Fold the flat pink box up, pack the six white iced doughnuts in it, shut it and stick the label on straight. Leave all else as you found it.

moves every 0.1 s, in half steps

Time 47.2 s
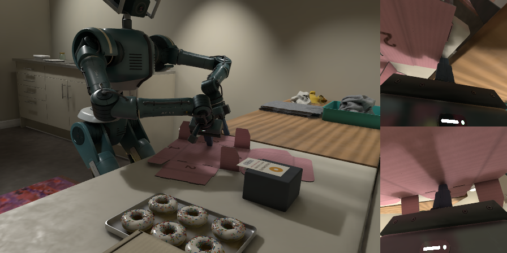C514 R523588531523576561406501534000e436548492 L545590572539591489531498595000e541520647

L495482487
L495480489
L494488490
hold
hold
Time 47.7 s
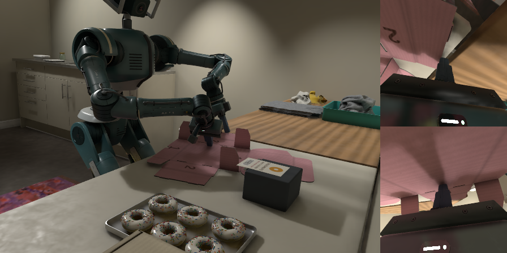C514 R523588531522576561406500534000e436548492 L545586571539591489531499595000e542518647

R498516505 L501504497
R498518505 L504508505496504502500
L506516504
R498520505 L506520504
L503516501
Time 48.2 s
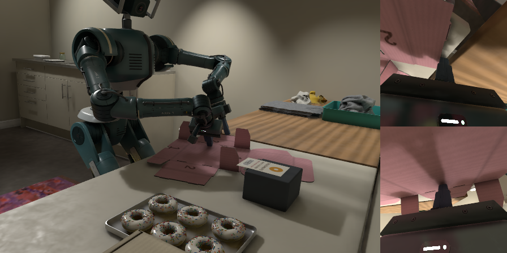C514 R523588531523576561406501534000e436548492 L545590572539591487532500595000e542519649

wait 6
L503502501
hold
L502502499
hold
hold
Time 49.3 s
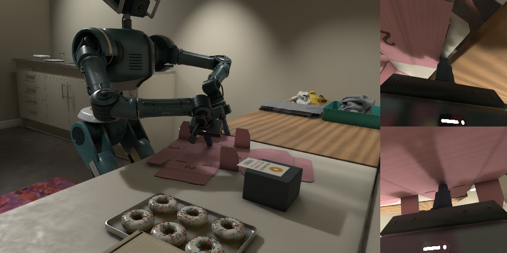C514 R523588531523576561406501534000e436548492 L545590572539591486532500595000e542520649

L500502494
L498502490
L496502486
L494500485
L494492485
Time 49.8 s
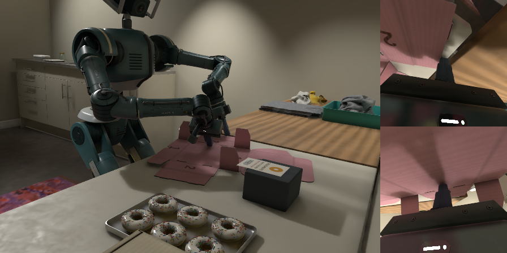C514 R523588531523576561406501534000e436548492 L545590571539591488531499595000e541520647

L493482483
L492472482494502502500
L492470480489502505500
L490468476482504508500e502486516
L488468472475504508500
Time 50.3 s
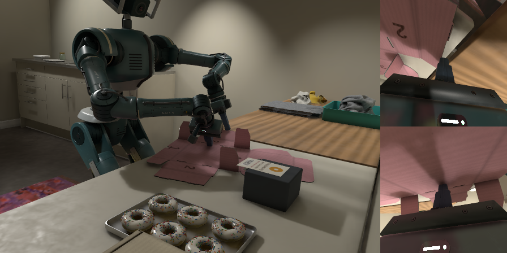C514 R523588531523576561406501534000e436548492 L545582569537591482532506595000e542517649

L488466466470502511500
L486470462465502515500
L485474459463502515500
L489474463466500512500
L485476459468500511500
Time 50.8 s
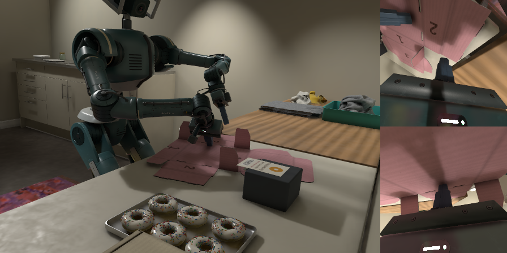C514 R523588531523576561406501534000e436548492 L541575559528585455530536588000e542519656

L486480456470500512500
L492490471482500508500
hold
hold
hold
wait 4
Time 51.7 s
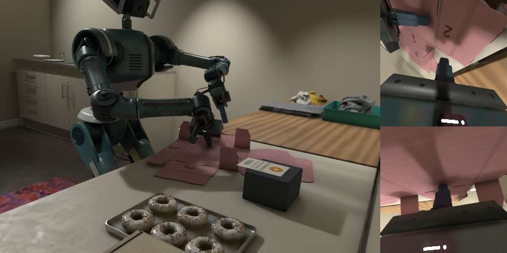C514 R523588531523576561406501534000e436548492 L539573554525581446529547584000e541521657

R490520508 L490506517500504506500e500492520
R483518511 L475510534503508512500
R476518515 L466512549505510517500
R472514512 L460512554506512519500
R474502506 L459512556505512522500
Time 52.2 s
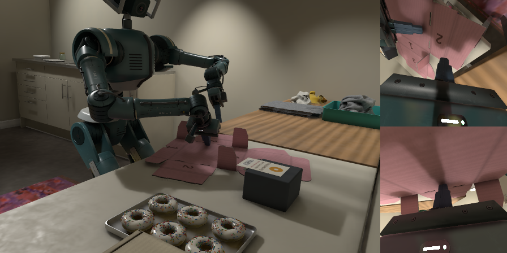C514 R521588533524576561406502534000e433549491 L533575564512584447529548583000e540520666

R474488505 L459514556505514522500
R460484504499498503500 L460516556507512521500
R444488502 L464520554506512519500
R444504502501496502500 L469530545505510517500
R459516500 L477538538504508516500e490502528
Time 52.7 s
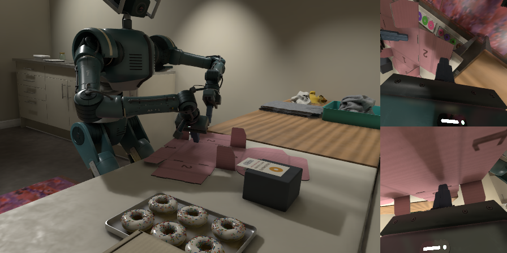C514 R509586533521577561406500533000e424548487 L522579577491586451528550582000e536521678

R480524500 L486542528505508511500e494506516
R494526500 L491538521503506507500e494510511
R498522501 L496524510
L500510504
hold
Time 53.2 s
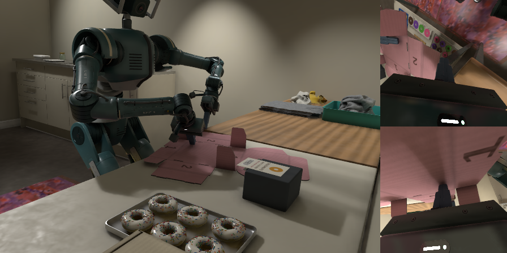C514 R507588533521576562405501532000e421549487 L520587582484586452529550582000e535523681

L502502499
L501504497
L498522496500498500500
L498540494
L495540487501498502500
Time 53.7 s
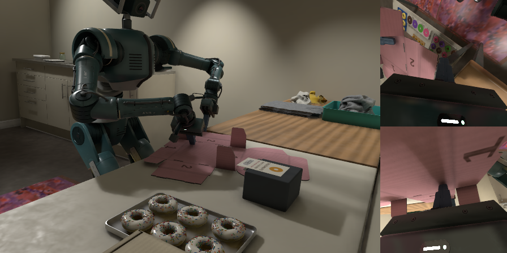C514 R507588533521576562405500532000e421549487 L519591582484587452528550582000e535525680

L494528481500498500500
L493510479500498500500
L494494481
L496482486
L496474486500500500500
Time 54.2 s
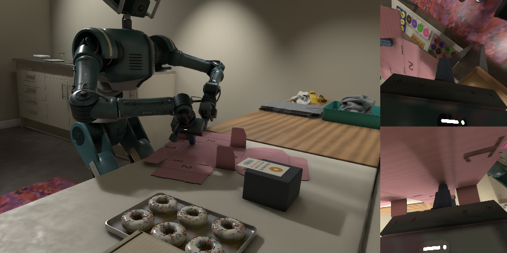C514 R507588533521576562405501532000e421549487 L518593578485587453527550583000e536527676

L498470486502500499500
L498468486506500498500
L498466484507500497500
L496464480509500496500
L495464478509500496500e514474462
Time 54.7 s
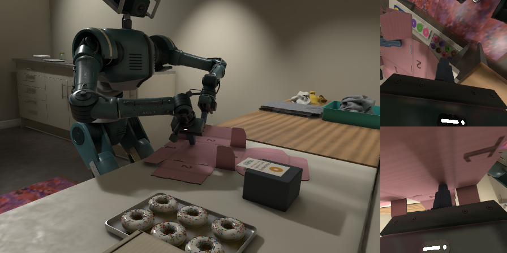C514 R507588533521576562405501532000e421549487 L517584576487590458528544585000e538523671

L494464474509500496500
L491466469
L487466460
L486470452493500503500
L486476452485500506500
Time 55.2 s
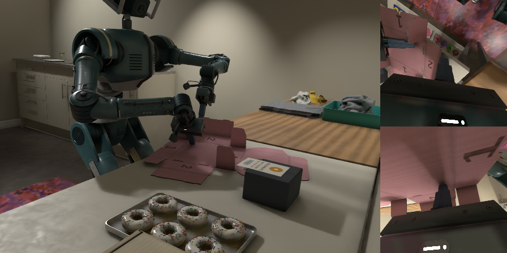C514 R507588533521576562405501532000e421549487 L514575567488591460528541587000e541519661

L491486467487500505500
hold
hold
hold
R498520501 L506504519507500497500
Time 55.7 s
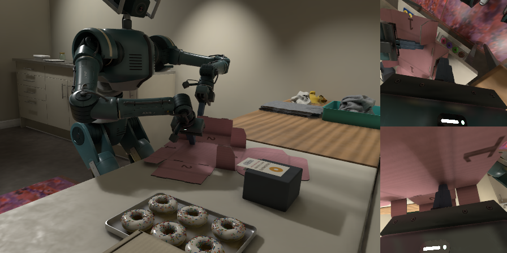C514 R507588533521576562405501532000e421549487 L513573563486588455527547584000e541520660

R498516501 L507506538515500494500
R498514501 L489506546521500489500
R500508500 L465502541526498485500
R506496500 L434500519525498483500e506472426
R516482496e518486497 L411500494522498484500e500478387
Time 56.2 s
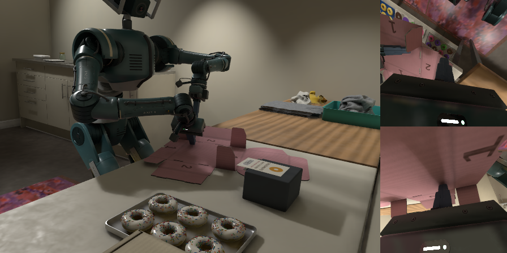C514 R507588533521576561405500532000e422549487 L509574572494595470530530591000e542515654

R537480489500498500500 L401506472519498488500
R552490485 L407512459514498492500
R553508487500498500500 L426522447508498494500
R545514488499498498500 L446520438506500498500
R525522492 L468516440
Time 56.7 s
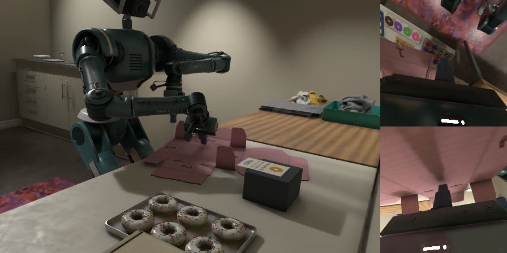C514 R518587530519576562405499530000e433547490 L486577560504599484531514594000e536516622

R509524496 L485512450
R500518500 L497508471500500500500
L500504489
hold
hold
hold
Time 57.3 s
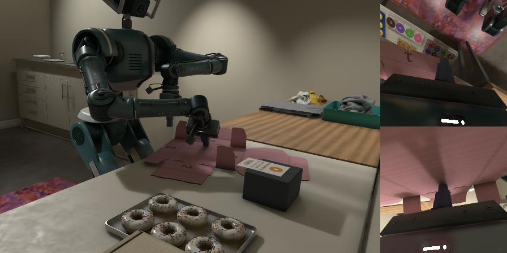C514 R520588530520576562405500530000e434548491 L484579554504599484531514594000e533517616

hold
hold
L502500499
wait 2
L509504496
L519506494
L528498495e507490512
L533488495
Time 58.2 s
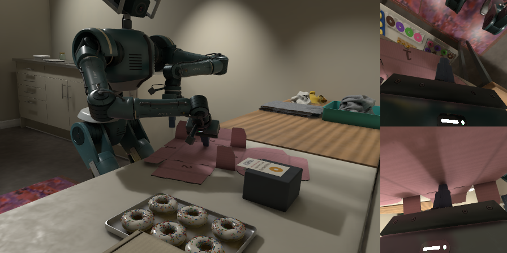C514 R520588530520576562405500530000e434548491 L487579553504599484531514594000e534517617

L534480492
L534476488
L538476486
R496516502 L542482487
R496516502 L546488485
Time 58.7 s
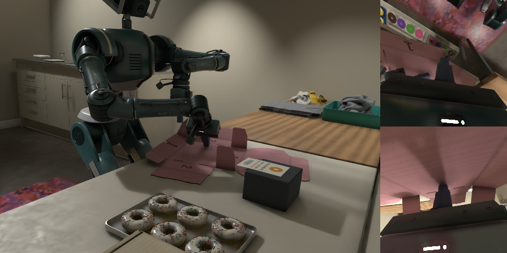C514 R520588530521576562405501531000e434548491 L495573551503599484531514594000e536514621

L548494484
L550500484
L550506484
L548514484
L544520486
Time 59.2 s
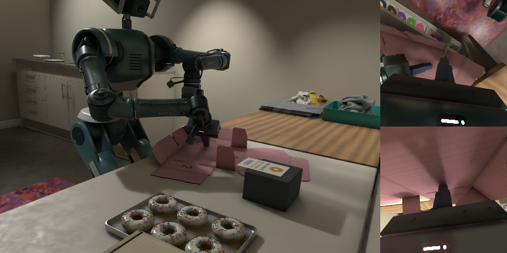C514 R520588530521576562405501531000e434548491 L506571547503599484531514594000e537513623

L542524487e502502504
L537526489e500502500
L524522494e500506500
Le499506498
hold
